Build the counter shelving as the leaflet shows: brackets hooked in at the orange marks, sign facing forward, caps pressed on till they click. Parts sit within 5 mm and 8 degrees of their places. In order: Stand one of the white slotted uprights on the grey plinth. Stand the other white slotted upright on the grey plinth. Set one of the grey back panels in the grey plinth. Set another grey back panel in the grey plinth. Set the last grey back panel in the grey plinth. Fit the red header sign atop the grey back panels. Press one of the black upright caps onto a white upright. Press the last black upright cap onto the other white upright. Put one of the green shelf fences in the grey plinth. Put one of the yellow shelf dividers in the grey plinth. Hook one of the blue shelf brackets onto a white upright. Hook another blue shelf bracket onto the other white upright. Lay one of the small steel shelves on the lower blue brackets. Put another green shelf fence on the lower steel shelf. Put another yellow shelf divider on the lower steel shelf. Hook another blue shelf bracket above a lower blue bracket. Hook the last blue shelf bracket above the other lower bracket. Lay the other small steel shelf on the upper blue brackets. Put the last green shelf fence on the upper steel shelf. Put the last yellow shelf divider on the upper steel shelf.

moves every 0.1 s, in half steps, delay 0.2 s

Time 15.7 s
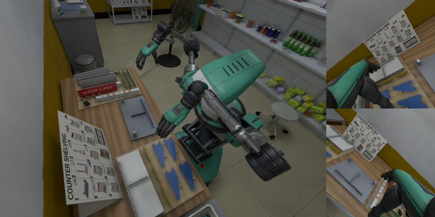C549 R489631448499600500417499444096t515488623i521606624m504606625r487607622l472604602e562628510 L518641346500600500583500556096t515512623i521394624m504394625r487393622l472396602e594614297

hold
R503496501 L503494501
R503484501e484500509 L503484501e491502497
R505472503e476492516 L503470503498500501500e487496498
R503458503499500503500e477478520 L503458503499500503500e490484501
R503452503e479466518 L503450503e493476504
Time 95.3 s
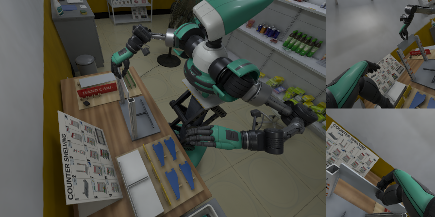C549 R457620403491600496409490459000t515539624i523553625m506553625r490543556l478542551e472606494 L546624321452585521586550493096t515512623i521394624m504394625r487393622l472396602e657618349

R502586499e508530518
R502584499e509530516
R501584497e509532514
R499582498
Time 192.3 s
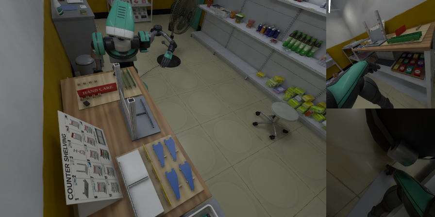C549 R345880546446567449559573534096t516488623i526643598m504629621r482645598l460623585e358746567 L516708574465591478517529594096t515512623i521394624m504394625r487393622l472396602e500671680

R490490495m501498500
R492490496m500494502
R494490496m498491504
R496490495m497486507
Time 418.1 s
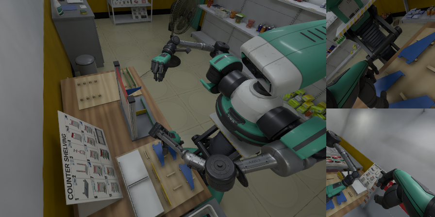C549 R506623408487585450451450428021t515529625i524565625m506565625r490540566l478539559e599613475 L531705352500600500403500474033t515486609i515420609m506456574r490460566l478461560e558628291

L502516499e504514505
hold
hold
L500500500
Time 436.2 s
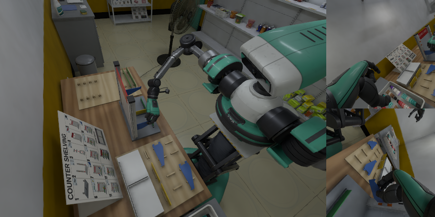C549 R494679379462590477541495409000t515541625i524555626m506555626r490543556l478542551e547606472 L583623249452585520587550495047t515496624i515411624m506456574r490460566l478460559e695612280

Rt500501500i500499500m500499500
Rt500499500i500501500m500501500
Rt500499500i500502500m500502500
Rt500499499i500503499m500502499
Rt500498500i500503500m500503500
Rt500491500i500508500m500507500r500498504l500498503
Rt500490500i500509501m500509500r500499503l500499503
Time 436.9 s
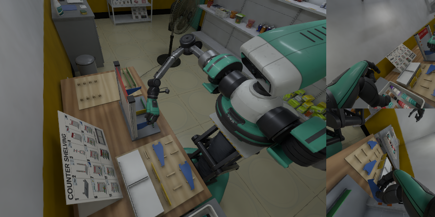C549 R494679379462590477541495409003t515539625i524557625m506557626r490543556l478542551e547606472 L583623249452585520587550495047t515496624i515411624m506456574r490460566l478460559e695612280

Ri500506500m500506499r500498507l501498506
Rr500500504l501500504
Rr500500504l500500503
R500500500t500499500r500500502l500500502
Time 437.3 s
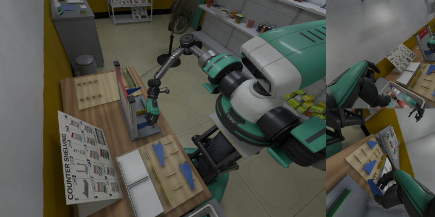C549 R494679379462590477541495409021t515529625i524566626m506565626r490541561l478540556e547606472 L583623249452585520587550495047t515496624i515411624m506456574r490460566l478460559e695612280

Rr500500502
hold
Rr500499501l500500501
Rr500499501
hold
Rr500500501l501499501 Lt500501500i500499501m500500501
Lt500504501i502495502m499499512
Lt500510501i505489502m498486535
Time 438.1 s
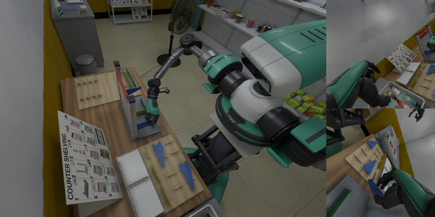C549 R494679379462590477541495409022t515528624i524566625m506565625r490540565l478540559e547606472 L583623249452585520587550495047t515496624i515411624m506456574r490460566l478460559e695612280

Lt500513500i506490501m499463546
Lt500512499i507490499m501443536
Lm502452515
Lm502473502
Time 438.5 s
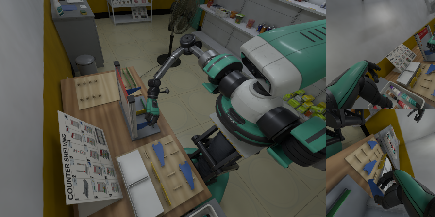C549 R494679379462590477541495409022t515528624i524566625m506565625r490541566l479539560e547606472 L583623249452585520587550495077t515508624i521399626m504433618r490460566l478460559e695612280

Lm500490499
hold
hold
hold
hold
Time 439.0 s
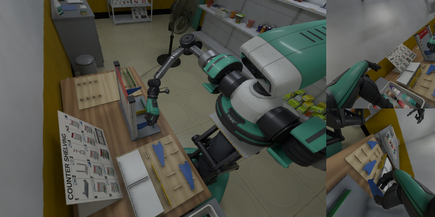C549 R494679379462590477541495409022t515528624i524566625m506565625r490541566l479539560e547606472 L583623249452585520587550495096t515512623i524396625m506394625r490460566l478460559e695612280

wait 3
R500476500
R501448502499502498500
R504424511493512492500
R509414527486522484500
R512408542477534474500
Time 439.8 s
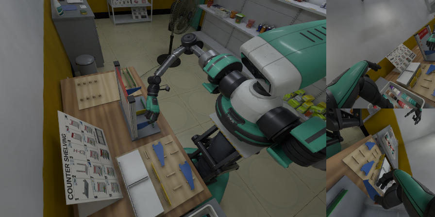C549 R494672379463590477540494409022t515528624i524566625m506565625r490541566l479539560e549605473 L583623249452585520587550495096t515512623i524396625m506394625r490460566l478460559e695612280

R516406554473542469500
R519406557470546466500e608496519
R520406559469546464500
R520406559467546465500
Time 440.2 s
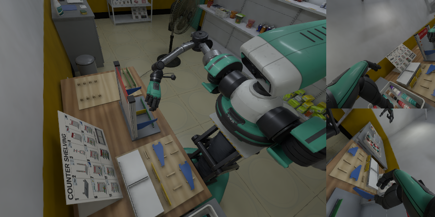C549 R498654388473592471514474404022t515528624i524566625m506565625r490541566l479539560e564602477 L583623249452585520587550495096t515512623i524396625m506394625r490460566l478460559e695612280

R520410559470546466500 L500500500
R518414555472544467500e592518490
R517420551473540469500e573538486
R513438540477530476500e551544487
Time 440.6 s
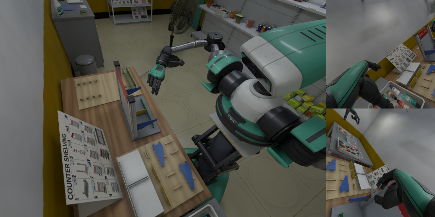C549 R502635399483589459476455414022t515528624i524566625m506565625r490541566l479539560e586602478 L583623249452585520587550495096t515512623i524396625m506394625r490460566l478460559e695612280

R509458528485520482500e535534492
R504478513492510490500e513518496
Re504506499
hold
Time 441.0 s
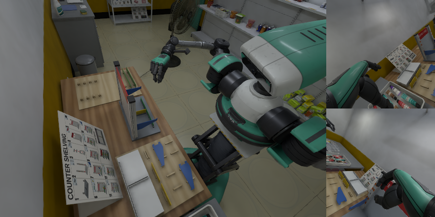C549 R505623406487586450453450427022t515528624i524566625m506565625r490541566l479539560e598609476 L583623249452585520587550495096t515512623i524396625m506394625r490460566l478460559e695612280

R498500501500500500500
hold
R500500500 B500499500
B500496500
B500490500
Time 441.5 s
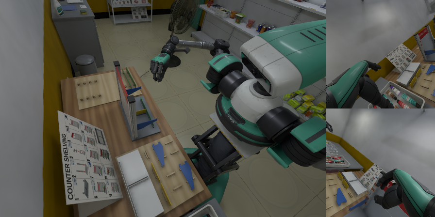C549 R505623407488585449452450428022t515528624i524566625m506565625r490541566l479539560e598610476 L583623249452585520587550495096t515512623i524396625m506394625r490460566l478460559e695612280

B500483500
B500476500
B500470500
B500464500
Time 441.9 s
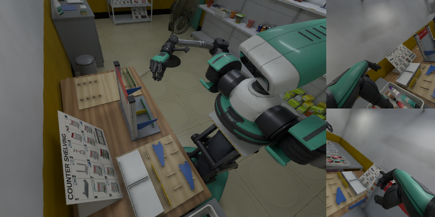C549 R504623409487585450452450428022t515528624i524566625m506565625r490541566l479539560e597610479 L582623252452585521587550495096t515512623i524396625m506394625r490460566l478460559e693612283

B500459500
B500454500
B500450501
B499446501
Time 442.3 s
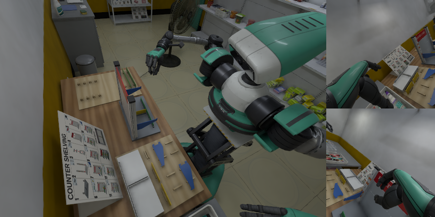C549 R498623422487585449452450428022t515528624i524566625m506565625r490541566l479539560e590610492 L575623265452585521587550495096t515512623i524396625m506394625r490460566l478460559e687612296

B499443500
B500441500
B500439500
B500438500
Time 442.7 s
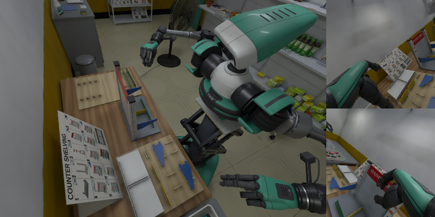C549 R488623441488585449452450428022t515528624i524566625m506565625r490541566l479539560e581610511 L566623284452585520587550495096t515512623i524396625m506394625r490460566l478460559e677612315

B500437500
B500438500
B499439500
B499441500
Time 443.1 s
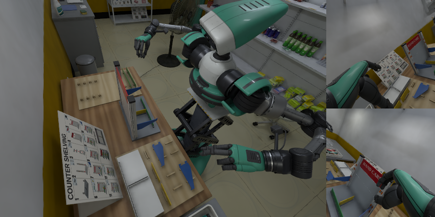C549 R477623464488585449452450428022t515528624i524566625m506565625r490541566l479539560e570610533 L555623307452585520587550495096t515512623i524396625m506394625r490460566l478460559e666612338

B500443501
B500447500
B500451500
B500455500
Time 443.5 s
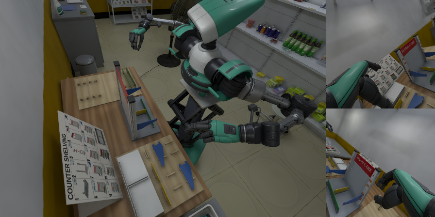C549 R466623486488585449452450428022t515528624i524566625m506565625r490541566l479539560e559610555 L544623329452585520587550495096t515512623i524396625m506394625r490460566l478460559e656612360

B500460501
B500465500
B500471500
B500477500
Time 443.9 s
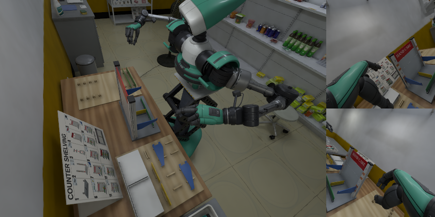C549 R458623503488585449452450428022t515528624i524566625m506565625r490541566l479539560e550610572 L536623345452586520587550495096t515512623i524396625m506394625r490460566l478460559e647612376

B500484500
B500491500
hold
hold
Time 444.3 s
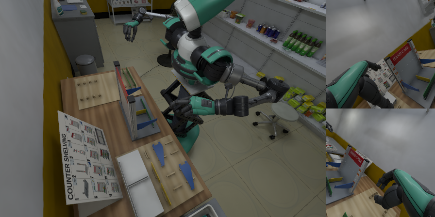C549 R453623512488585449452450428022t515528624i524566625m506565625r490541566l479539560e546610581 L531623354452586520587550495096t515512623i524396625m506394625r490460566l478460559e643612385

hold
hold
hold
hold
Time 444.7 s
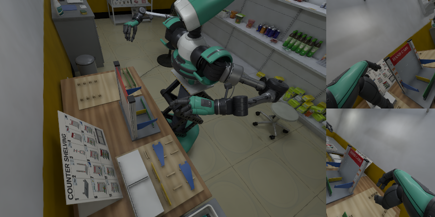C549 R453623512488585449452450428022t515528624i524566625m506565625r490541566l479539560e546610581 L531623354452585520587550495096t515512623i524396625m506394625r490460566l478460559e643612386

hold
hold
hold
hold
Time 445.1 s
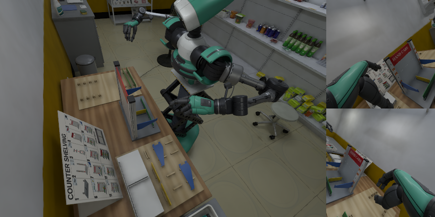C549 R453623512488585449452450428022t515528624i524566625m506565625r490541566l479539560e546610581 L531623355452585520587550495096t515512623i524396625m506394625r490460566l478460559e643612386

hold
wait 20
L496510493508496491500t500490502i500505501m500505500
L488522483515494482500t500484502i500511501m500511500
L482538472524490471500t500485501i500510500m500512500
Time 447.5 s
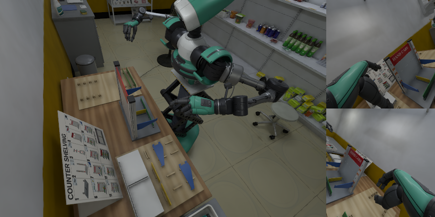C549 R453623512488585449452450428022t515528624i524566625m506565625r490541566l479539560e546610581 L531623355452585520587550495096t515512623i524396625m506394625r490460566l478460559e643612386

L476548466532486464500t499490500m500512500
L474556460535482459500t499491500i500507499m500512500
L472560459534478455500t500488500i500510500m500512500
L470562460531474454500t500489500i500511500m500512500
